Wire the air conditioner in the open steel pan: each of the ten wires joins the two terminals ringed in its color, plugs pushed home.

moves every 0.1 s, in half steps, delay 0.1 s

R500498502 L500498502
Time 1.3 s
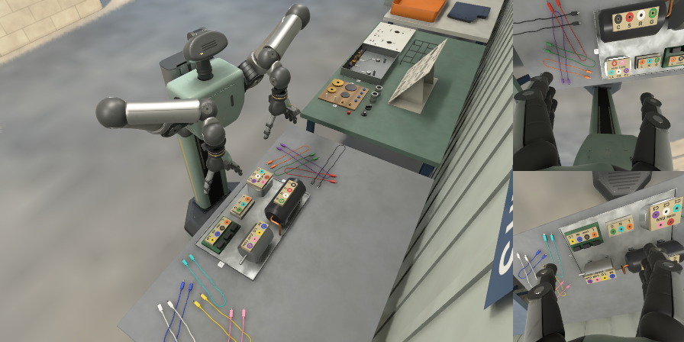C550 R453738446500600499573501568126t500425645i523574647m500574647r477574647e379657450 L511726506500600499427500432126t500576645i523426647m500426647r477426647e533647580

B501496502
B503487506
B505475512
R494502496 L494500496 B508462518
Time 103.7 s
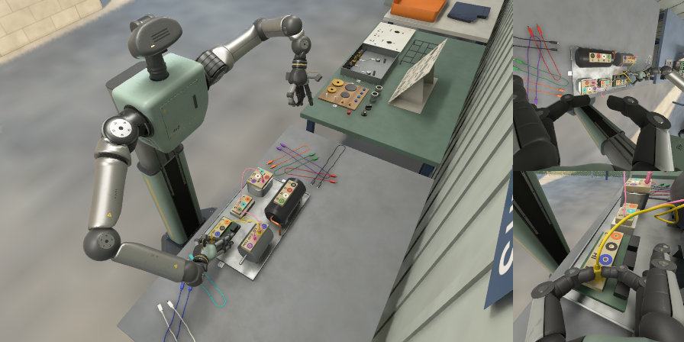C550 R438801421515544589599498485004t500487628i523586642m500509630r477578645e374710367 L529708516491582444446448434022t500521629i523397629m500481630r477400632e498675614

Rt500506497i500501500m500489495
Rt500499500m500499500
Ri500499500m500501500
Rt500499500
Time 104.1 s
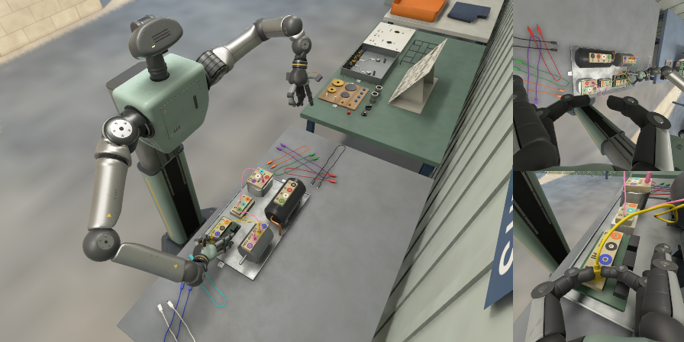C550 R438801421515544589599498484006t500486628i523586642m500509631r477578645e374710367 L529708516491582444446448434022t500521629i523397629m500481630r477400632e498675614

Rt500499500m500501500
Rt500497500i500504497m500503500r500502499
Rt500493500i500506496m500508499r500509495
Rt500493500i500512492m500508499r500514492
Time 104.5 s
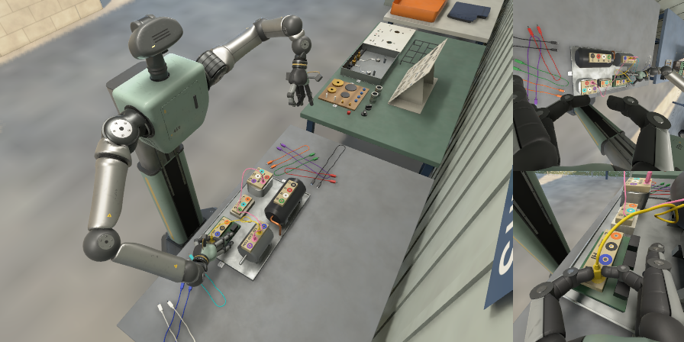C550 R438801421515544589599498485010t500484628i523581645m500512631r477579645e374710367 L529708516491582444446448434022t500521629i523397629m500481630r477400632e498675614

Rt500496501i500518487m500505500r500518489
Rt500500501i500515489r500515490
Ri500511492r500510492
R498496500t500500501i500506495m500501500r500505495
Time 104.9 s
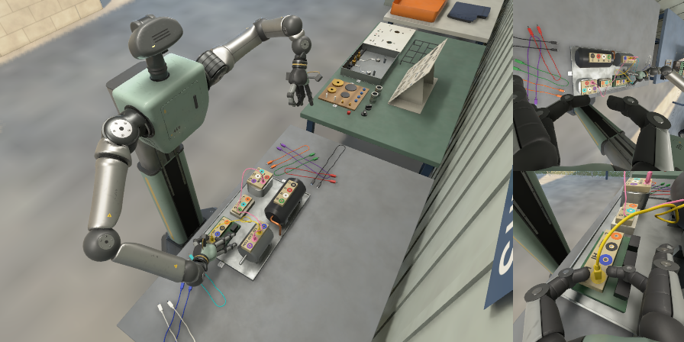C550 R438801422515544589599498485021t500479629i523591638m500518630r477596634e374710367 L529708516491582444446448434022t500521629i523397629m500481630r477400632e498675614

R498480498i500504497r500503497
R498462492i500504497r500502498
R495452476
R492450460i500504497
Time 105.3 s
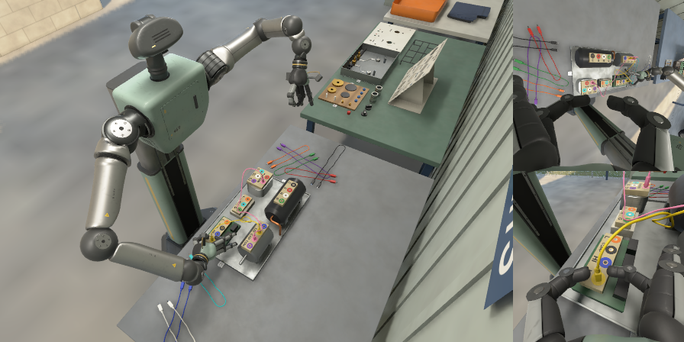C550 R438797421515544589599498484022t500480629i523595635m500519631r477598633e372708366 L529708516491582444446448434022t500521629i523397629m500481630r477400632e498675614

R489448447i500504496r500502498
R489450445500498498500i500504496
R489454449495496490500
R490460459491494478500i500505496
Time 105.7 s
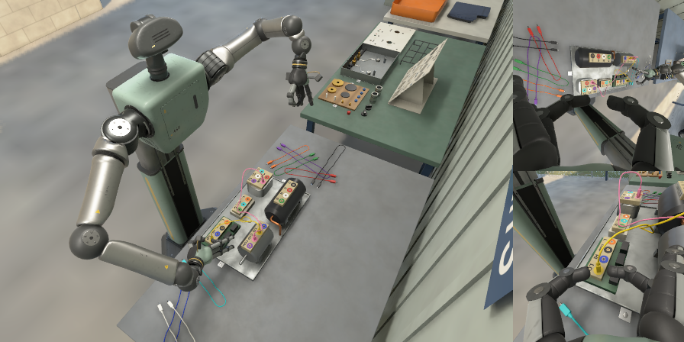C550 R436786410515544588599497485022t500479629i523598633m500519631r477596635e369701365 L529708516491582444446448434022t500521629i523397629m500481630r477400632e498675614

R490464467484490465500
R492470472475486453500
R495474478473482447500
R493476480471480448500i500502498
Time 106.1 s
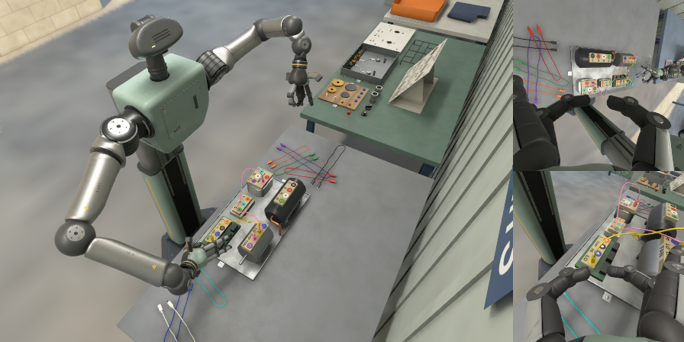C550 R435778402522551583594467496022t500479629i523601631m500519631r477595635e359693365 L529708516491582444446448434022t500521629i523397629m500481630r477400632e498675614

R493476478469478448500
R491480480469478452500
R487490481469476452500i500502498
R485500479467474452500i500503497
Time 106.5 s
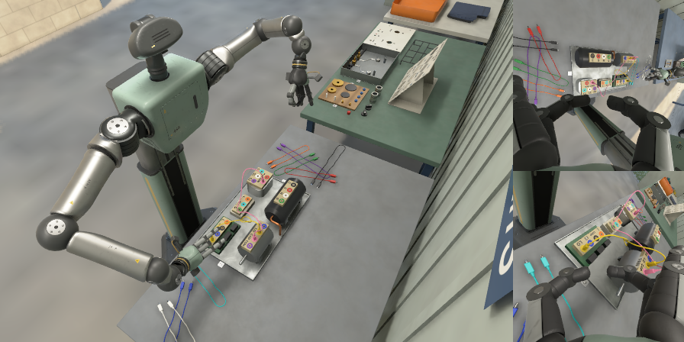C550 R434774397530559575573436522022t500479629i523601631m500519631r477595635e349689367 L529708516491582444446448434022t500521629i523397629m500481630r477400632e498675614

R483508479465472456500
R485512481466470458500
R485514481466468458500
R483514481466466460500
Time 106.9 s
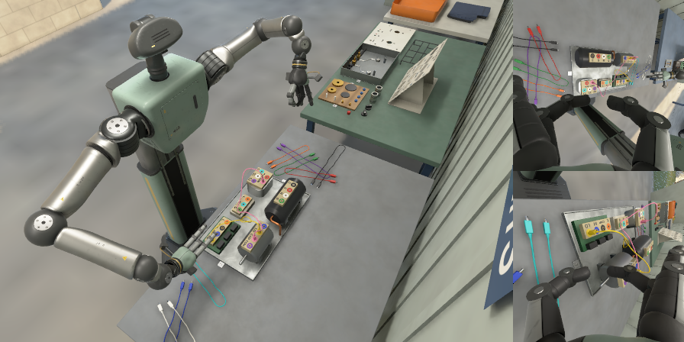C550 R431776393535565568545425549022t500479629i523601631m500519631r477595635e345687368 L529708516491582444446448434022t500521629i523397629m500481630r477400632e498675614

R483514481466464462500
R483514481466462462500
R483514481468460464500
R485514479468456466500
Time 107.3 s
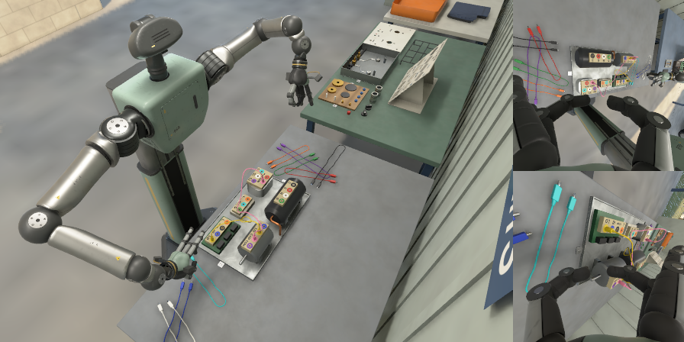C550 R428779388537570561507433574022t500479629i523601631m500519631r477595635e341686370 L529708516491582444446448434022t500521629i523397629m500481630r477400632e498675614

R485516479468454468500
R485516479470454470500
R483516479472452472500e514494491
R483518479472448474500e522496491
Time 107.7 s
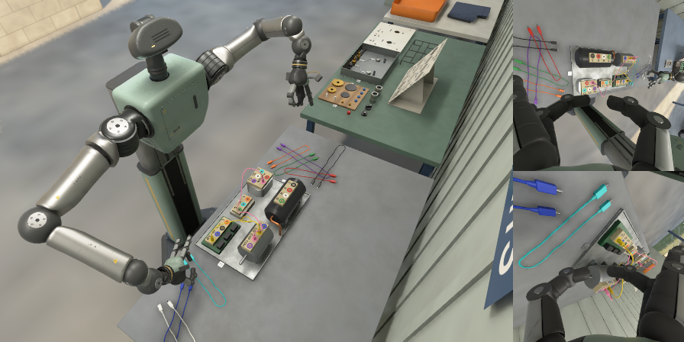C550 R424783383535575556461457581022t500479629i523601631m500519631r477595635e342686369 L529708516491582444446448434022t500521629i523397629m500481630r477400632e498675614

R483518477473446476500
R481520479475446481500
R487524481477444483500
R491532486479442487500
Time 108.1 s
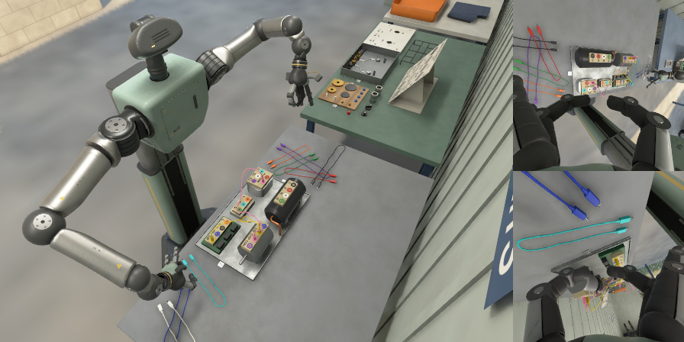C550 R420788378526580554426480564022t500479629i523601631m500519631r477595635e348687367 L529708516491582444446448434022t500521629i523397629m500481630r477400632e498675614

R492540492481438491500
R494540494486440495500
R494542494488450497500
R494540496492466498500
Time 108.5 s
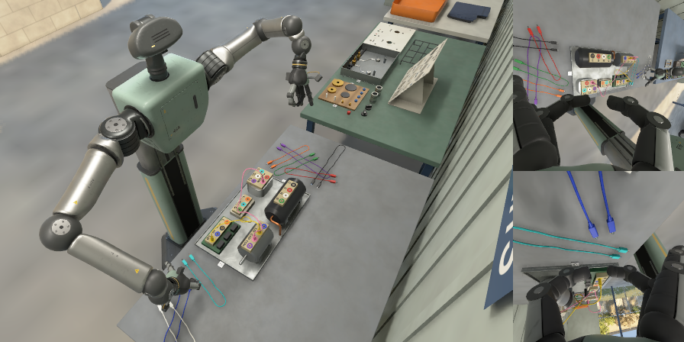C550 R419795375509585553405491531022t500479629i523601631m500519631r477595635e358689364 L529708516491582444446448434022t500521629i523397629m500481630r477400632e498675614

R494524498496482500500
R496506498498494500500
R498500500
hold
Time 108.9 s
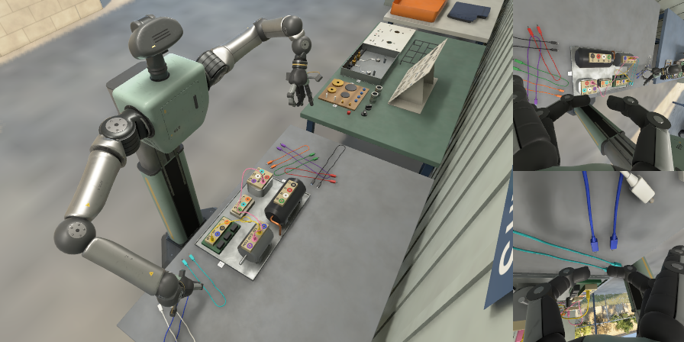C550 R418801374501586551401492515022t500479629i523601631m500519631r477595635e365690363 L529708516491582444446448434022t500521629i523397629m500481630r477400632e498675614

hold
hold
R500498502
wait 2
R500500502
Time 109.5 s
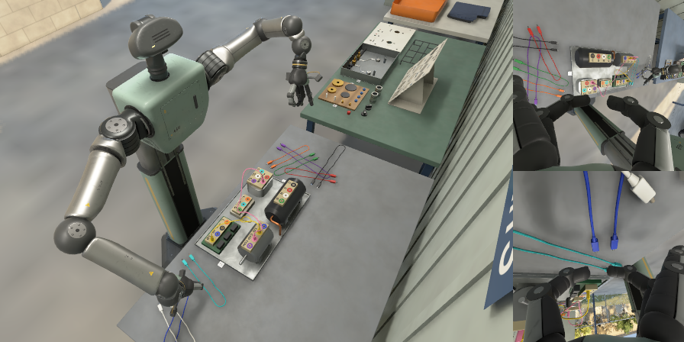C550 R418801375501586550402492515022t500479629i523601631m500519631r477595635e365690363 L529708516491582444446448434022t500521629i523397629m500481630r477400632e498675614

hold
hold
R498508500
R496518500
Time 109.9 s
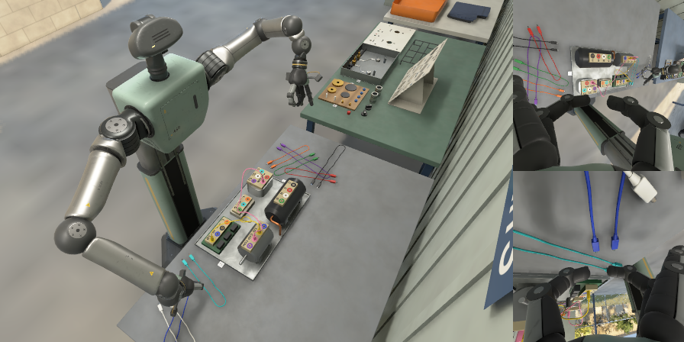C550 R418801375501586550402492515022t500479629i523601631m500519631r477595635e365691363 L529708516491582444446448434022t500521629i523397629m500481630r477400632e498675614

R496526500
R498530500
R498532502
R498530502
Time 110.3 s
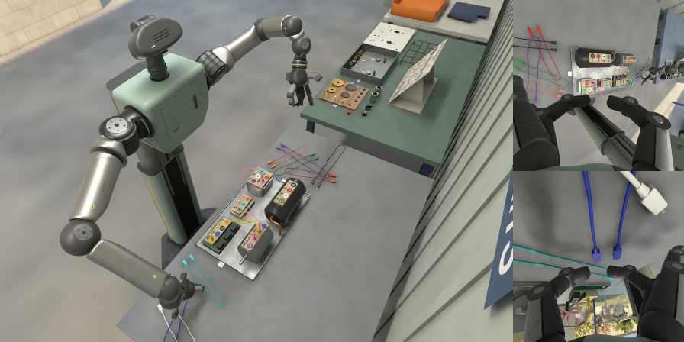C550 R418808375501586551402492515022t500479629i523601631m500519631r477595635e368694363 L529708516491582444446448434022t500521629i523397629m500481630r477400632e498675614

R500518500
R500510500500502500500
R510502497500508500500e510496499
R522500495500516500500e508498500
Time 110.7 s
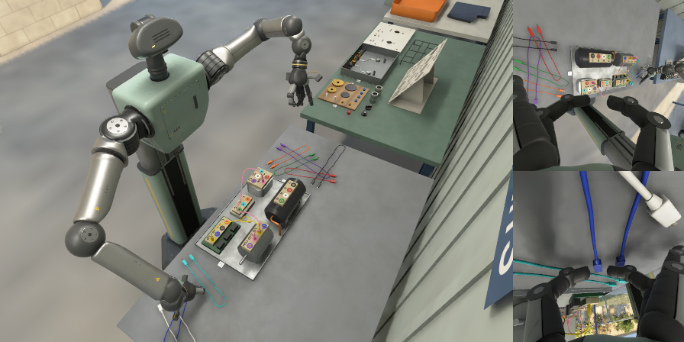C550 R419811374502586551402492518022t500479629i523601631m500519631r477595635e370695363 L529708516491582444446448434022t500521629i523397629m500481630r477400632e498675614

R530498492500520500500
R528500494500520500500
R516502497500514500500
R500508500
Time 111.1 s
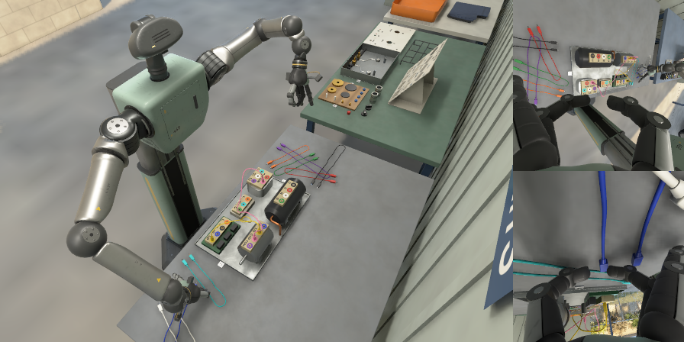C550 R425812373509586550405492531022t500479629i523601631m500519631r477595635e371696363 L529708516491582444446448434022t500521629i523397629m500481630r477400632e498675614

R494510502
R496508502
Ri500502498
R498504502
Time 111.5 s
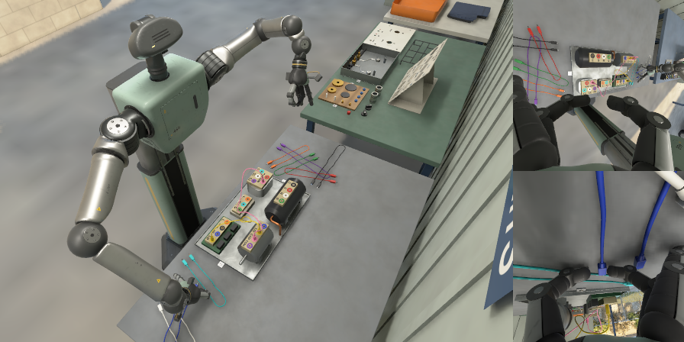C550 R424813373509586550405492531022t500480629i523601630m500519630r477595635e371697364 L529708516491582444446448434022t500521629i523397629m500481630r477400632e498675614

Rt500501500m500498500r500507494
Rt500504500m500495500
hold
Rm500495500
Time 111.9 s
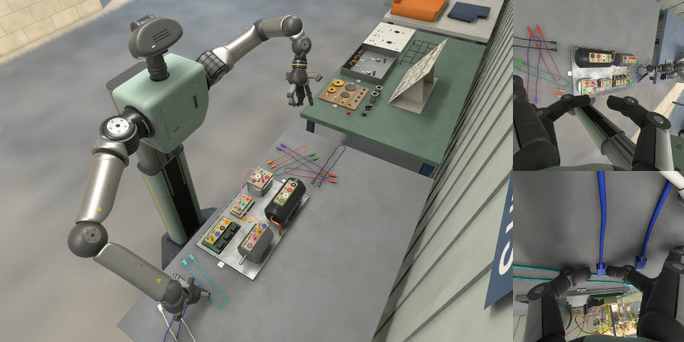C550 R424813373509586550405492531016t500482628i523602630m500516630r477599632e371697364 L529708516491582444446448434022t500521629i523397629m500481630r477400632e498675614

Rt500503501m500495500
Rm500495500r500503497
Rt500503501m500495500
Rt500499500m500499499
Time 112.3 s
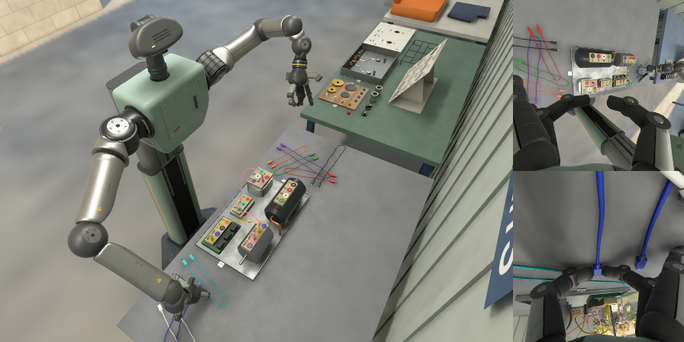C550 R425813373509586550405492531009t500485629i523602630m500511631r477600632e371697364 L529708516491582444446448434022t500521629i523397629m500481630r477400632e498675614

Rt500500499i500499500m500497498r500501499
Rt500501499i500496503m500495497r500498502
Rt500503499i500494505r500496503
Ri500493506r500495504
Ri500493506r500496503
Ri500492506r500495503
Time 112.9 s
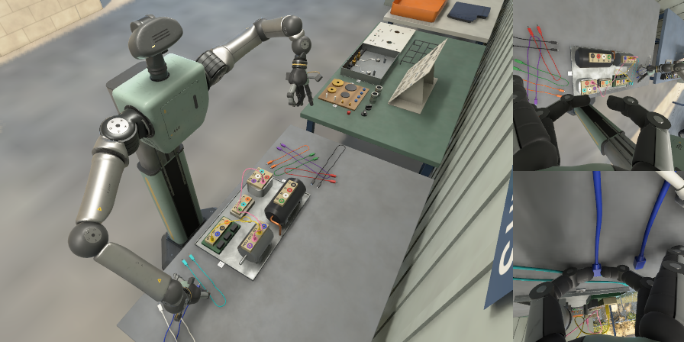C550 R424813373508586550405491531008t500485628i523599632m500510630r477595636e371697364 L529708516491582444446448434022t500521629i523397629m500481630r477400632e498675614

Rr500497502
R500500500t500504498i500493506m500494497r500497502
R500482500t500508496i500494505m500487493r500497502
R500458498t500513493m500481488r500496502
R498432492504508496500t500511494i500494505m500483489r500496502
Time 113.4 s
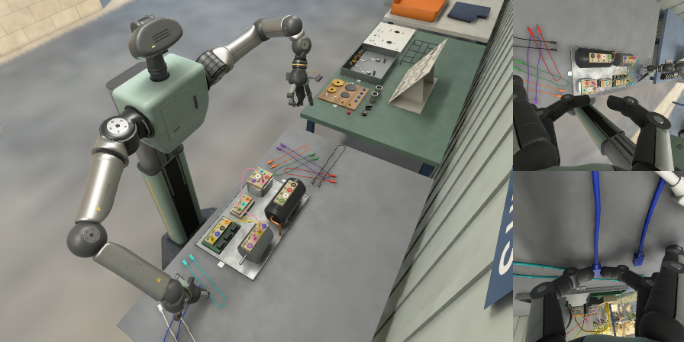C550 R424811373508586550405491531007t500485628i523595635m500509630r477589639e371696363 L529708516491582444446448434022t500521629i523397629m500481630r477400632e498675614

R497412480508518496500t500508496i500494504m500488494r500495503
R498400462512530493500t500506497m500491495r500493504
R501400448516536493500t500507496i500497502m500489494
R502402436518542493500t500509495i500496502m500486492r500496502
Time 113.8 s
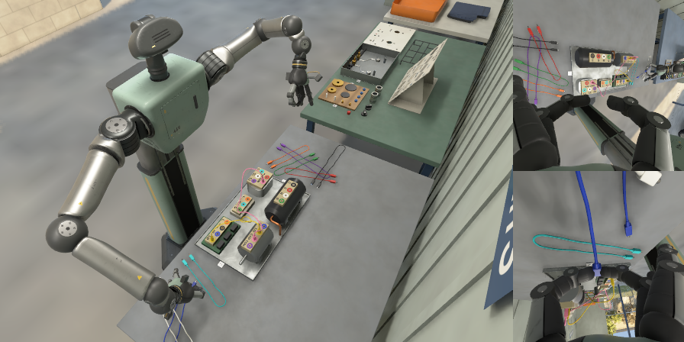C550 R425792367520583553411492546007t500485628i523589640m500510630r477583643e360689364 L529708516491582444446448434022t500521629i523397629m500481630r477400632e498675614

R502408430516544495500t500510494m500484490
R502412426514544497500t500511493m500483489r500498500
R502410426514544497500t500513492i500496502m500481487
R502408428516544497500i500496502m500480487r500498501
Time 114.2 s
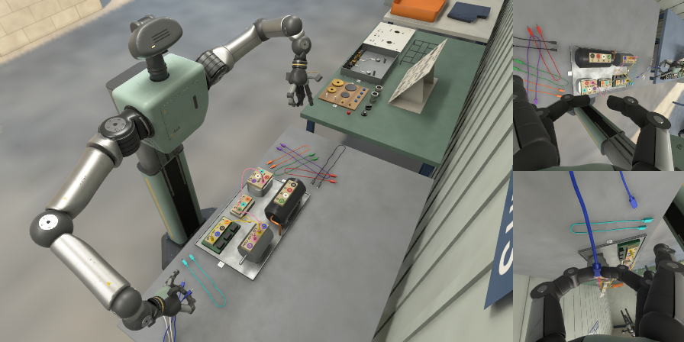C550 R426770349542575551433487574007t500486628i523585642m500510630r477579644e350684366 L529708516491582444446448434022t500521629i523397629m500481630r477400632e498675614

R500406430516544499500i500496502
R502404438516542499500i500496502
R503398446516540497500
R501392454518540495500
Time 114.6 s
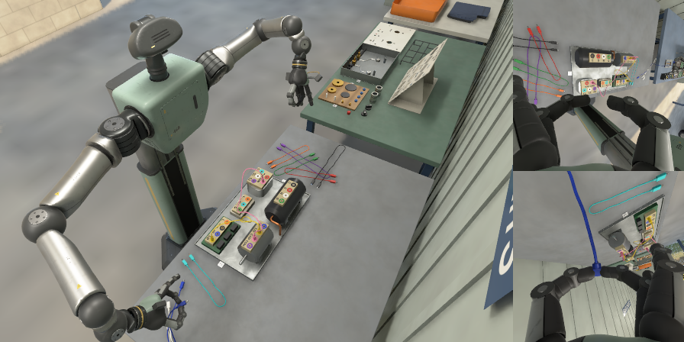C550 R427752336557569544457479588006t500486628i523581644m500510630r477578645e347682367 L529708516491582444446448434022t500521629i523397629m500481630r477400632e498675614

R500388464520538493500
R499384474520536491500
R499384486517532489500
R500382494515530487500
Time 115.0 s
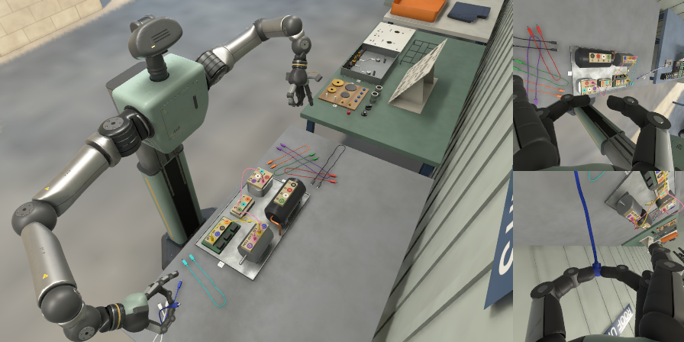C550 R428727329571560535481468593006t500486628i523579645m500510630r477578645e341679369 L529708516491582444446448434022t500521629i523397629m500481630r477400632e498675614

R500382498515528487500
R500380502515526485500
R500384504513524483500
R498388502513522483500
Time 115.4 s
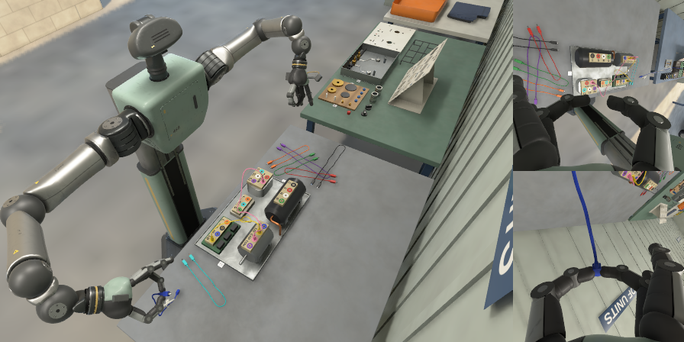C550 R428702328583549525497459591006t500486628i523579645m500510630r477578645e332678374 L529708516491582444446448434022t500521629i523397629m500481630r477400632e498675614

R498400502511516485500
R498416502509510489500
R500440502508506494500
R500466502504502496500
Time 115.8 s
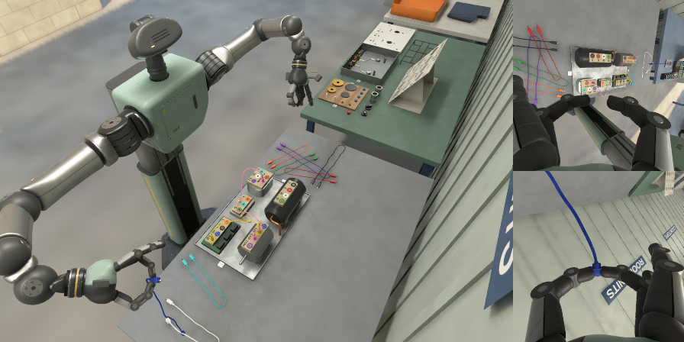C550 R428682328590540519503452588006t500486628i523579645m500510630r477578645e328678377 L529708516491582444446448434022t500521629i523397629m500481630r477400632e498675614

hold
Rt500510494i500498500m500485491r500499500
Rt500506496i500498501m500490495r500498500
Ri500498501m500491495r500499500
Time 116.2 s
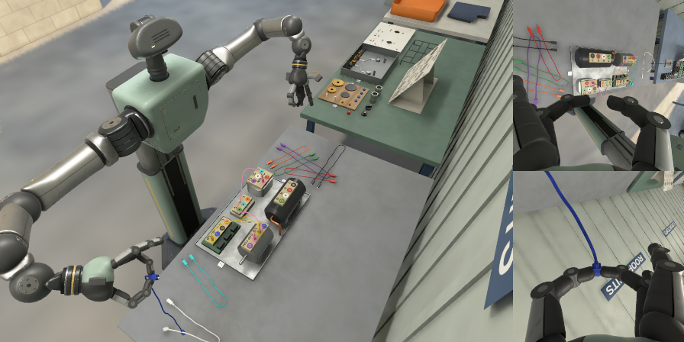C550 R428679328590539519503451587006t500486629i523578645m500510630r477577646e328678376 L529708516491582444446448434022t500521629i523397629m500481630r477400632e498675614

hold
Rr500501500
R498498504
hold
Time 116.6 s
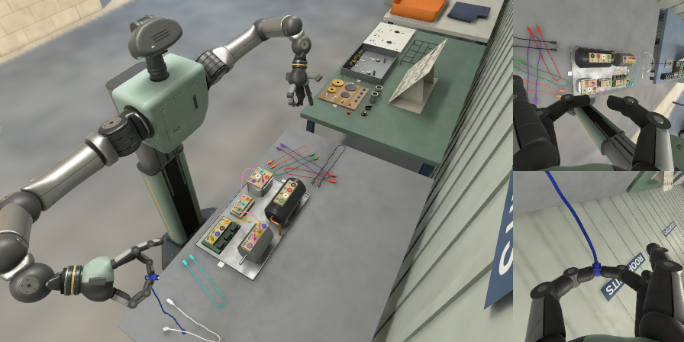C550 R428680328590539519502451587007t500485628i523577646m500510631r477577645e328678376 L529708516491582444446448434022t500521629i523397629m500481630r477400632e498675614

hold
hold
hold
hold
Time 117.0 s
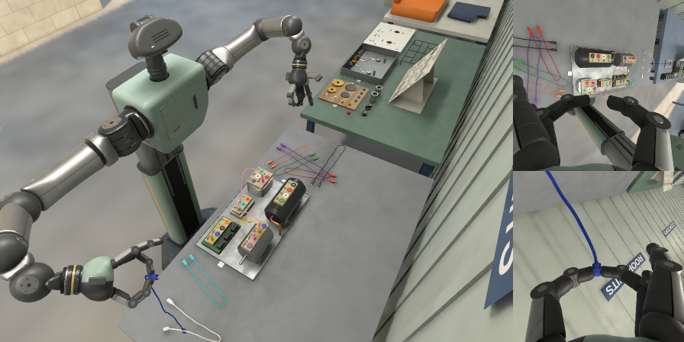C550 R428680328590539519502451587007t500485628i523577646m500510631r477577645e328678377 L529708516491582444446448434022t500521629i523397629m500481630r477400632e498675614

hold
hold
hold
hold
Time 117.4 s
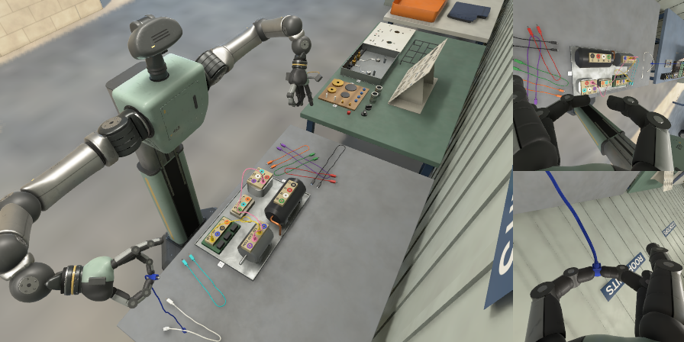C550 R428680328590539519502451587007t500485628i523577646m500510631r477577645e328678377 L529708516491582444446448434022t500521629i523397629m500481630r477400632e498675614

hold
hold
hold
hold
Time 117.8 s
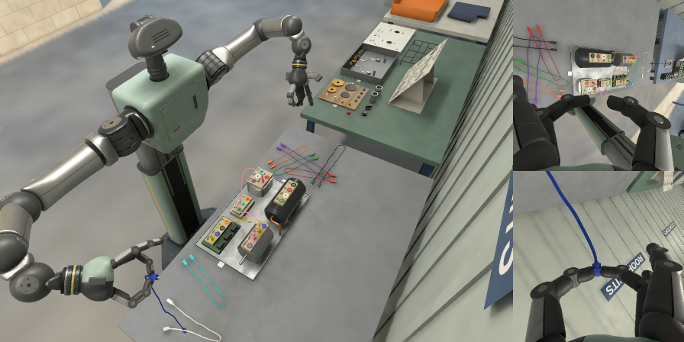C550 R428680328590539519502451587007t500485628i523577646m500510631r477577645e328678377 L529708516491582444446448434022t500521629i523397629m500481630r477400632e498675614

hold
R507496518
R516494535
R525494553
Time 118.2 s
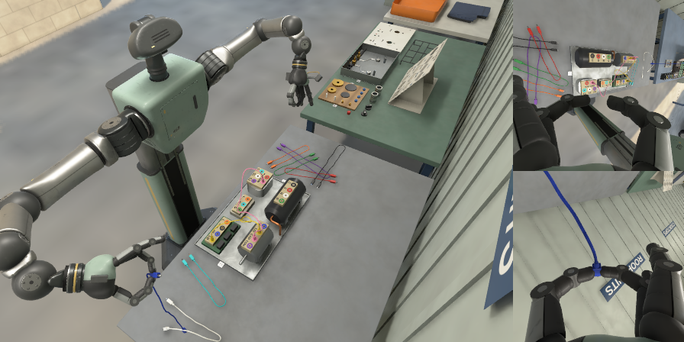C550 R430679330590539519503451587007t500485628i523577646m500510631r477577645e327678377 L529708515491582444446448434022t500521629i523397629m500481630r477400632e498675614

R532492564
R534490570
R536492572i500501499
R534492566
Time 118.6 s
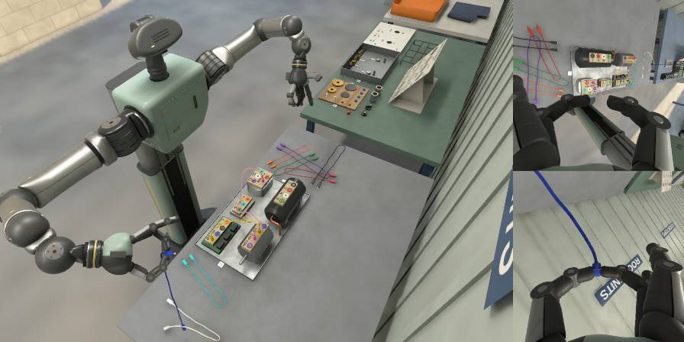C550 R438678345590539519503451587007t500485628i523577646m500510631r477577645e321680381 L529708516491582444446448434022t500521629i523397629m500481630r477400632e498675614

R530492560
R523492551
R518496539
R509496522
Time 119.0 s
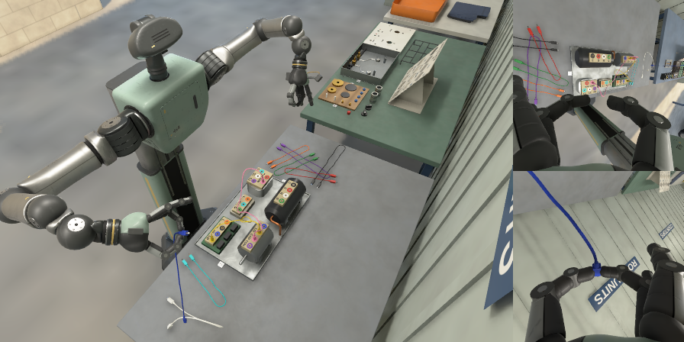C550 R443677356590539519503451587007t500485628i523578645m500510631r477577645e320681383 L529708516491582444446448434022t500521629i523397629m500481630r477400632e498675614

hold
hold
hold
hold
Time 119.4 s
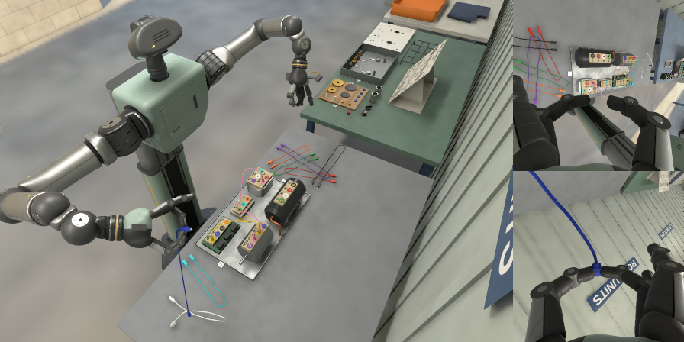C550 R444677356590539519503451587007t500485628i523578645m500510631r477577645e320681383 L529708516491582444446448434022t500521629i523397629m500481630r477400632e498675614

hold
hold
R496498500
hold
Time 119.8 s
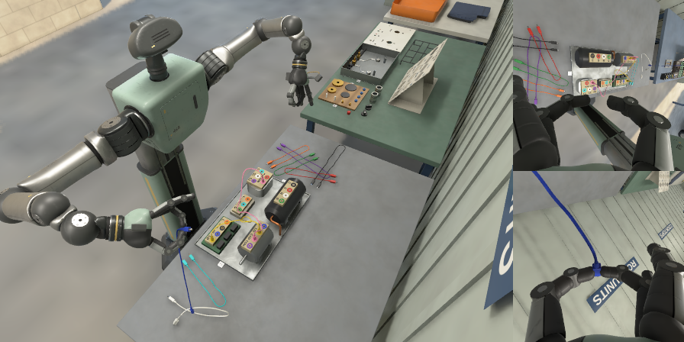C550 R444677356590539519503451587007t500485628i523578645m500510631r477577645e320681383 L529708516491582444446448434022t500521629i523397629m500481630r477400632e498675614

hold
hold
hold
hold
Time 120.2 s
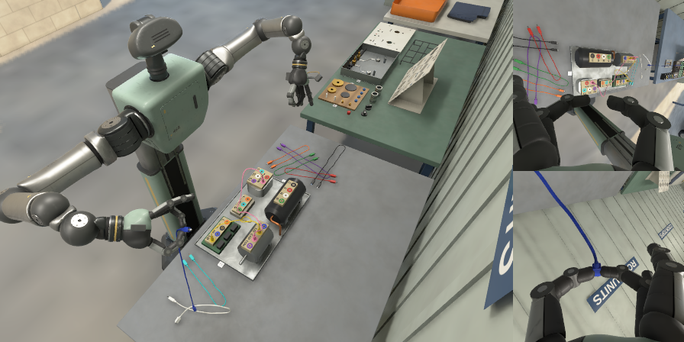C550 R443677356590539519503451587007t500485628i523578645m500510631r477577645e320681383 L529708516491582444446448434022t500521629i523397629m500481630r477400632e498675614

hold
hold
hold
hold
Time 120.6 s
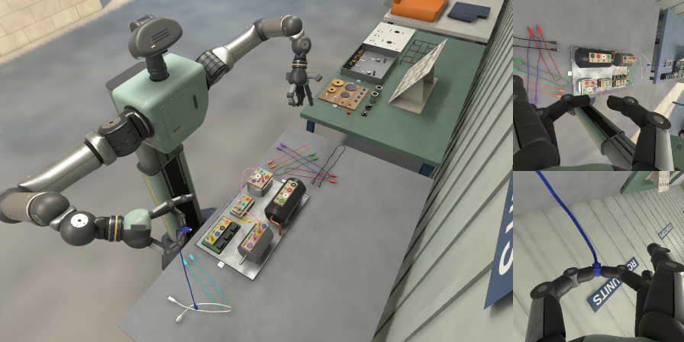C550 R443677356590539519503451587007t500485628i523578645m500510631r477577645e320681383 L529708516491582444446448434022t500521629i523397629m500481630r477400632e498675614

hold
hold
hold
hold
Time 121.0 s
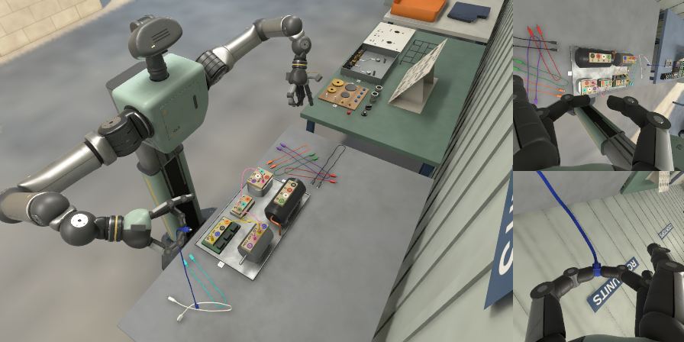C550 R443677356590539519503451587007t500485628i523578645m500510631r477577645e320681383 L529708516491582444446448434022t500521629i523397629m500481630r477400632e498675614

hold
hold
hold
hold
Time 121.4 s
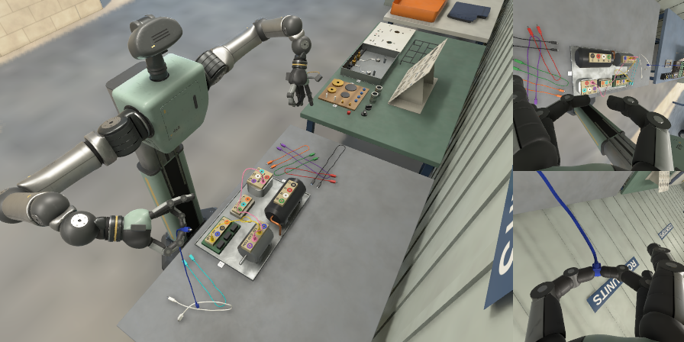C550 R443677356590539519503451587007t500485628i523578645m500510631r477577645e320681383 L529708516491582444446448434022t500521629i523397629m500481630r477400632e498675614

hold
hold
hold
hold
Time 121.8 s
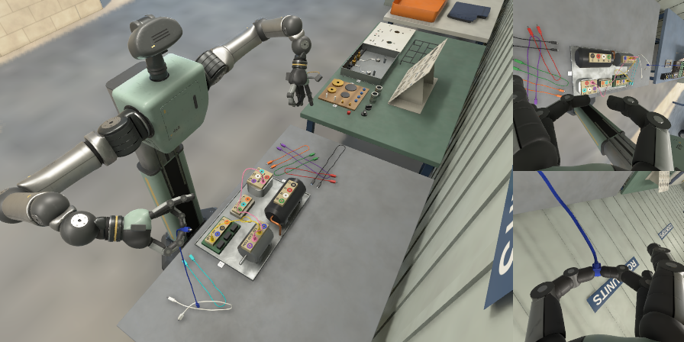C550 R443677356590539519503451587007t500485628i523578645m500510631r477577645e320681383 L529708516491582444446448434022t500521629i523397629m500481630r477400632e498675614

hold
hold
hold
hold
